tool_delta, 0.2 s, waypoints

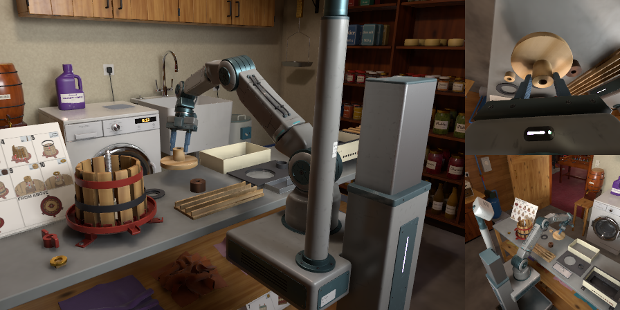R -199 380 1372, -10 92 -37, 97 0 -26, 43. Base. Camera 1265, 0 28 96, 100 -1 0

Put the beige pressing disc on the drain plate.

R465498455500500500490 B500500500
